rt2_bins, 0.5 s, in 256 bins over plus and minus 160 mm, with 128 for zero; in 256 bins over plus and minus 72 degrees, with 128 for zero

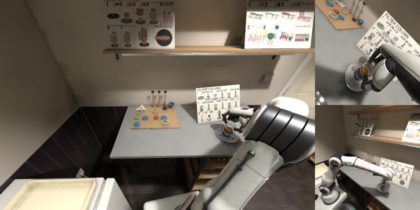R 454 -453 1002, 1 1 -100, 97 22 2, 31, tips 22 30 161, 23 102 160, 9 64 89, -15 61 79, -31 60 72. Base. Camera 28 139 1553, 81 -14 -57, -17 -99 0

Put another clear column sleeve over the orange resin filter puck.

0 127 127 127 128 129 128 225 128 128 128 128 128 128 128 128 128 128 128 128 128 128 128 128 128 128
